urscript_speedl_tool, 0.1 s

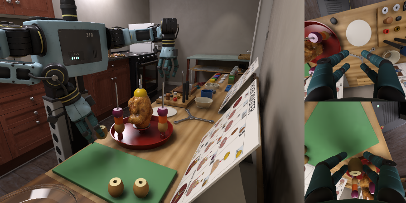R -199 302 531, 34 93 15, -43 1 90, 36, tips 18 -26 131, 19 26 131, -19 25 132, -19 -25 132. L 76 176 870, 0 100 0, 65 0 76, 27, tips 18 21 131, 19 -22 131, -19 -21 131, -19 21 131. Base. Camera 1197, -1 34 94, 100 2 0

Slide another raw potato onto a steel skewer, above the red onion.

speedl(in_tool([-0.197, -0.007, -0.190, 0.18, 0.00, 0.42]), a=5) # right
rq_move(174) # right
set_thumb([0.000, 0.000, 0.000]) # right
set_index([0.000, 0.000, 0.000]) # right
set_middle([0.000, 0.000, 0.000]) # right
set_ring([0.000, 0.000, 0.000]) # right
speedl(in_tool([0.000, 0.000, 0.000, 0.00, 0.00, 0.00]), a=5) # left
rq_move(195) # left
set_thumb([0.000, 0.000, 0.000]) # left
set_index([0.000, 0.000, 0.000]) # left
set_middle([0.000, 0.000, 0.000]) # left
set_ring([0.000, 0.000, 0.000]) # left
set_base([0.000, 0.000, 0.00])
